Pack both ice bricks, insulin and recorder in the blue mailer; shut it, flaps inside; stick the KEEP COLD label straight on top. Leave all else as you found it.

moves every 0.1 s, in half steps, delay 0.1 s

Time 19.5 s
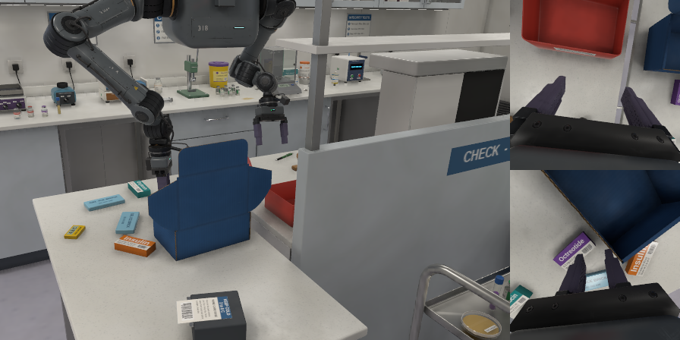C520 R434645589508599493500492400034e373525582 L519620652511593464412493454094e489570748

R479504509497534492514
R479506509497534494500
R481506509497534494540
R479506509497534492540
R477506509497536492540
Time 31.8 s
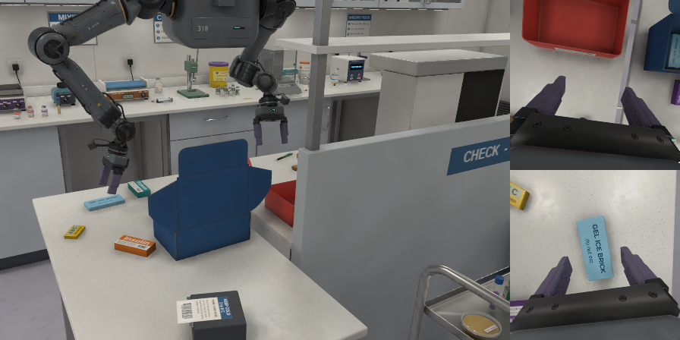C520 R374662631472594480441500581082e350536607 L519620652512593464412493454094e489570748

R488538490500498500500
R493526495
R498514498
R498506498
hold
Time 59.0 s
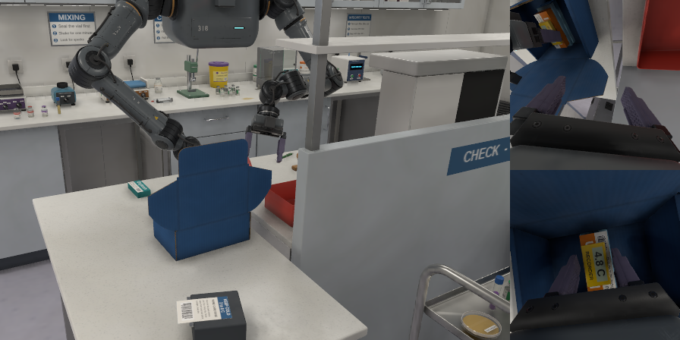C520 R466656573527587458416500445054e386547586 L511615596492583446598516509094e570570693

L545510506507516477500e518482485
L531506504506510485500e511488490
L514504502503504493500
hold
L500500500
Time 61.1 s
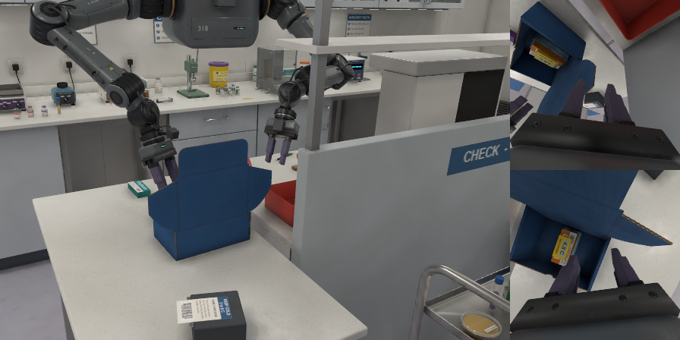C520 R444623556536591479459495409054e360518588 L518615589479587454591500458034e577560682

R479470481503466506480 L496496488500534500500
R481472480503466506500 L494496489500534500500
R485474482501466506500 L492496489500532500500
R487476482501466508500 L492492489500532500500
R491478479503466508500 L493490491500532500500
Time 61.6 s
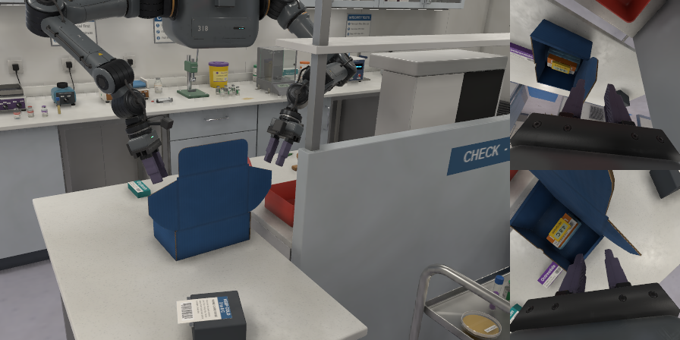C520 R439615551536593492491495401034e358513589 L517614585466587463573499431034e577556676

R493480477503464506500 L493490491502528500500
R492484475501464506500e525488478 L493492491502522500500
R496486472501466506500e533486473 L493492493500518500500e499482478
R495488468501466508500 L495494497500512500500
R495492462501466508500
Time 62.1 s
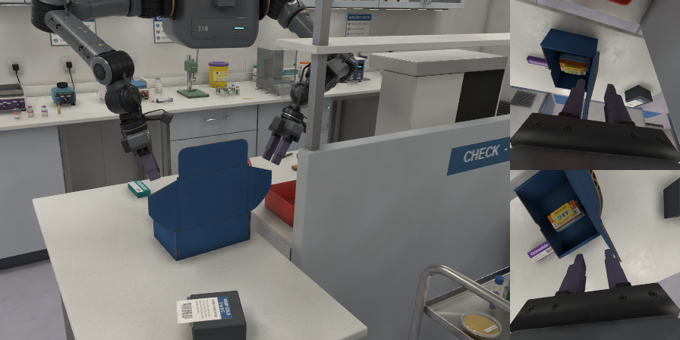C520 R437610543530595505525497403034e364510584 L515611583459587472555500417034e577552668

R496492460501468506500
R497494462501470506500
R497496466501474504500
R498498474501482504500
R497498482500490502500
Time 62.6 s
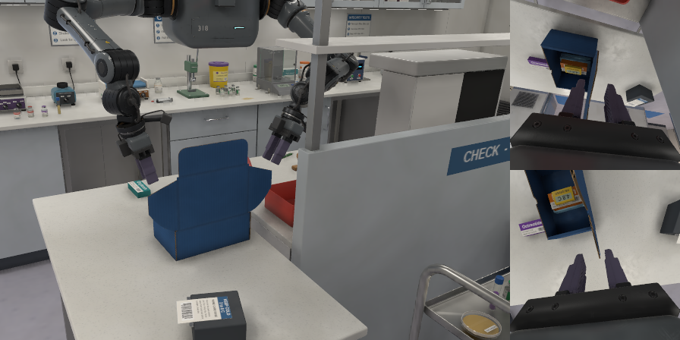C520 R436608533523596513551499414034e377508576 L515611583458587473554500416034e576551667

R499498492500494500500
R500500498
hold
hold
R503522506 L489514495
R505542509500502502500 L479528493
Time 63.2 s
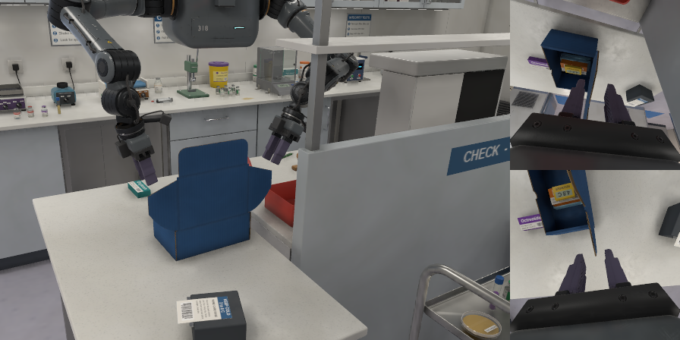C520 R436608532522596514555500416034e380508575 L515611583458587473554500416034e577551667

R505552509 L477536491
R509550507 L480534487
R509544507 L484530490
R507534505 L489524493
R503518504 L495514497
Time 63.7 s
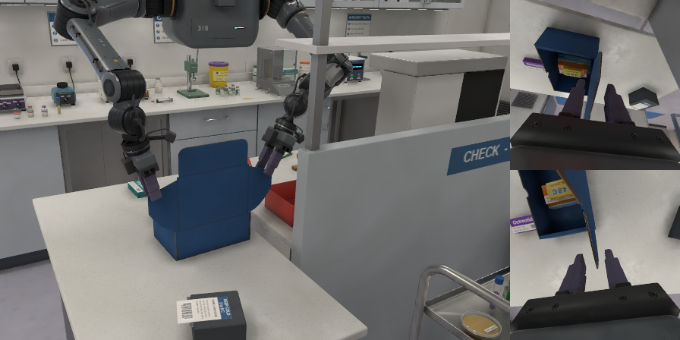C520 R438620534521597514554501416034e384514574 L509619581458587473554500416034e571554665

hold
R500500500
R500500500500500500466 L500500500500500500466
hold
hold
hold
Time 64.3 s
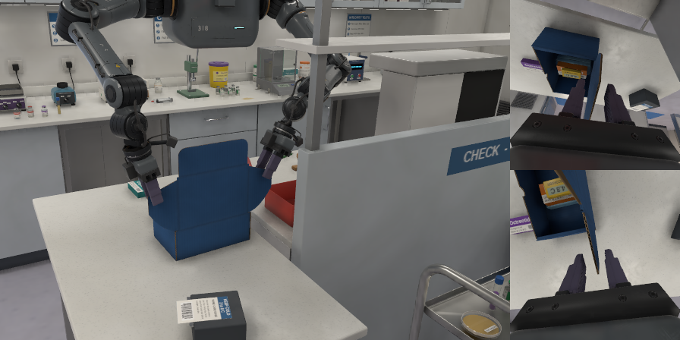C520 R438623534521597514554500416034e385515574 L509622580458587473555500416034e570555665

hold
hold
hold
R500500500
hold
hold
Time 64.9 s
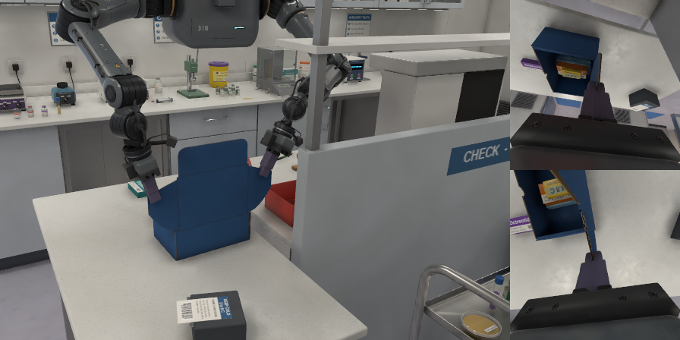C520 R438623534522597514554500416002e384515574 L509622580458587473555500416002e570555665

R499500506500510500500 L496500503500490502500
R495500511500520500500 L493500507500480502500
R494500515500528500500 L489500510500472500500
R495500519500534500500 L487500510500466500500
R495500519500536500500 L487500510500464502500
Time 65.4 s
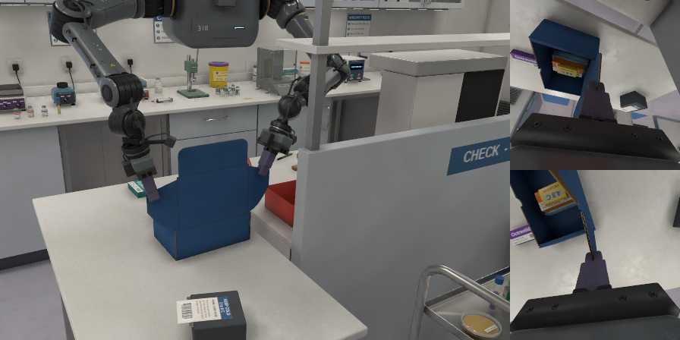C520 R437623536523597511542500409002e380515576 L508622581462587467565500424002e571557668

R497500519502536500500 L487500510500464502500
R499500518502536500500 L487500508500464502500
R499500518500536500500 L485500506500464500500
R499500520500536498500 L484500504500464500500
R501500520500536500500 L482500505500464502500
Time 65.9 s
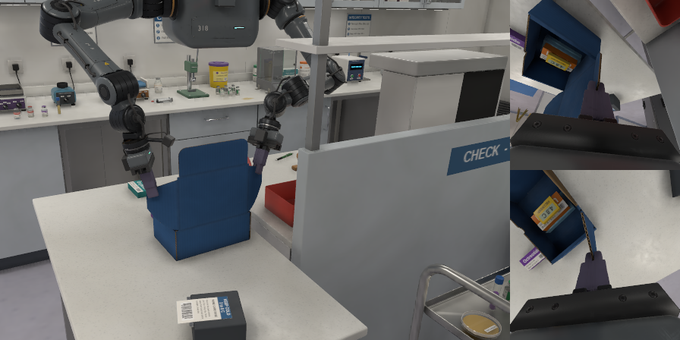C520 R436623541525597502508500400002e370516581 L504622584476587457587500451002e568564675

R503498520502534500500 L484500504500464502500
R503500520502534500500 L484500502500466500500
R503500520500536500500 L482500503500464500500
R505500520500536500500 L482500503500464500500e471516496
R507500517500534500500e494496503 L484500500500466500500
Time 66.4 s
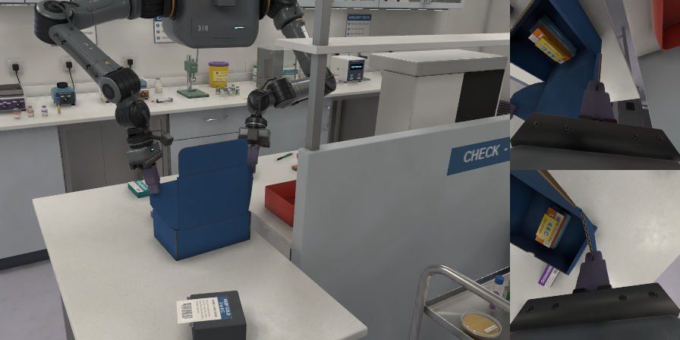C520 R436623547525597493474500404002e365517585 L500622585492587451599500484002e561569677

R508500517500534500500 L486500498500466500500
R510500517502534500500 L484500498500464502500
R510500517500536500500 L484500498500464500500
R510500517500536500500 L483500496500464500500
R512500516500534500500 L485500496500464500500
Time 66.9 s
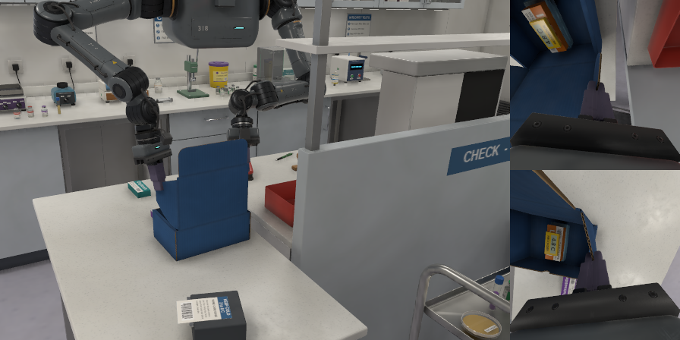C520 R439623552520597484439500420002e364517585 L496622585511587451598500522002e552573675

R514500514500534500500 L485500496500466500500
R514500514500536500500 L485500494500466500500
R514500512500536498500 L485500494498466500500
R514500512500534498500 L485500494498466500500
R514500510500528498500 L487500494498470500500
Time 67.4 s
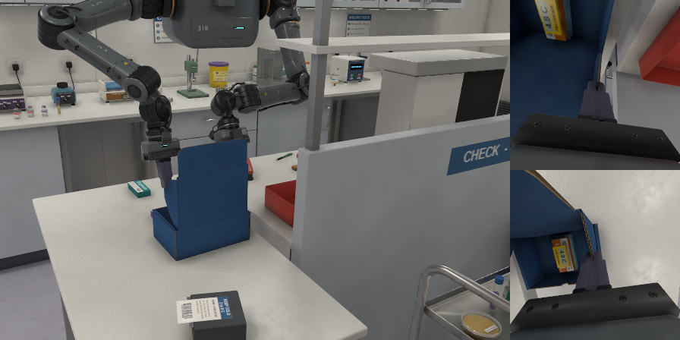C520 R443623556514596478416500445002e367520584 L492622584527586457584500554002e542573669

R509500507498522498500 L491500495498476500538
R507500505498514498500 L498500500
L507500505500496500500
R502500500
hold
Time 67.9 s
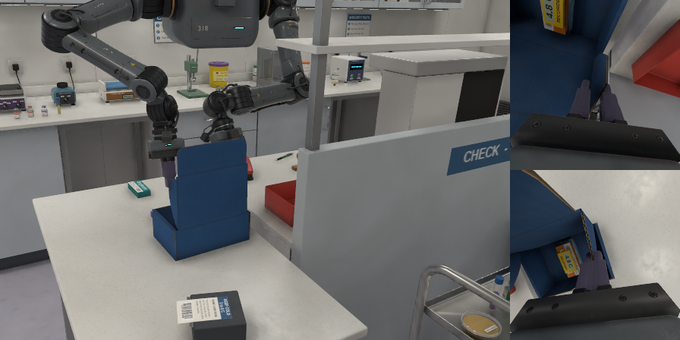C520 R444624558512596475409500458002e370522583 L491622584534586461575500566027e538573666

hold
R500498500500500500500
hold
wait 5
L498480512
L500462526498502502500
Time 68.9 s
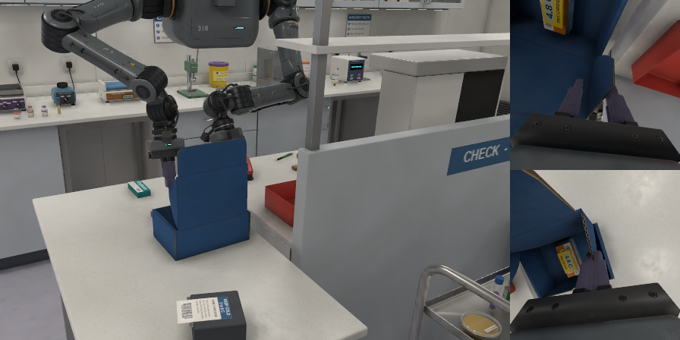C520 R444624558512596475409500458002e370522583 L491621584533586461575500566040e538573667

L514462542497508508500
L534470552496512515500
R502498500 L550486553493516521500
L559498546492520525490
L562510538492522525500
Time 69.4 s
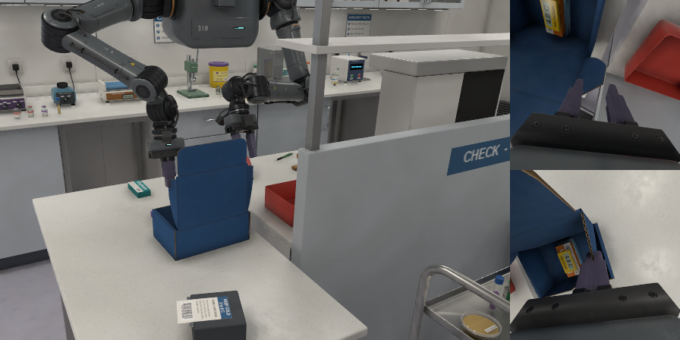C520 R444623558512596475409500458002e370522583 L497614595520587456580512558040e547578684

L560518526490520526460e514512609
L556524512490520526500e500506585
L553530501492520525500e496502555
L538536486492522527500
L526536472492522525500
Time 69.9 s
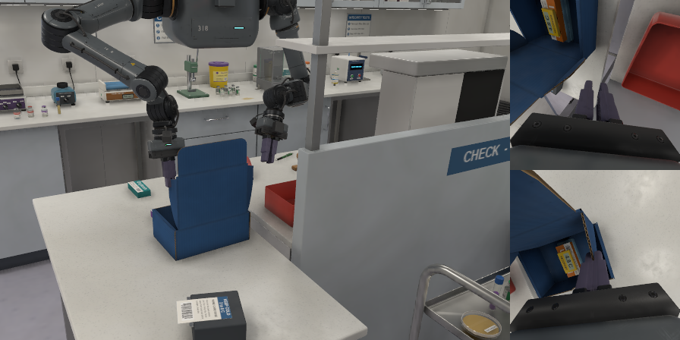C520 R444623558512596475409500458002e370522583 L513619601488584447584537540012e550582711

L513534462493518523500
L500528458495514521500
L493520463496512517500
L492512473497508510500
L496506486499504506500
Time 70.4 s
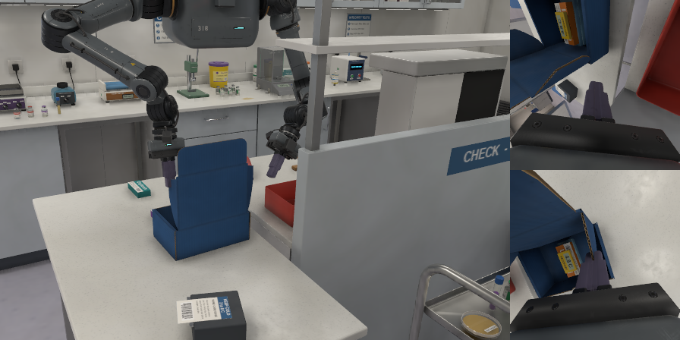C520 R444623558512596475409500458002e370522583 L516628591461575447579557522000e552581704

L497502496
hold
hold
L486508498
L471516496
L459518498
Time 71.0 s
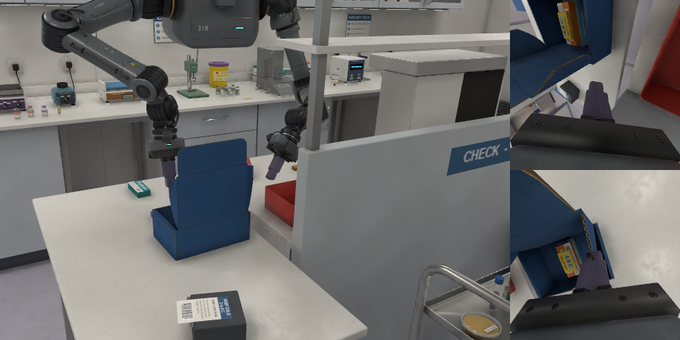C520 R445623558512596475409500458002e370522583 L514629590459574447579558521000e551581702

L456518500500500498500
L448512503
L446504506
L446500502
L447500495
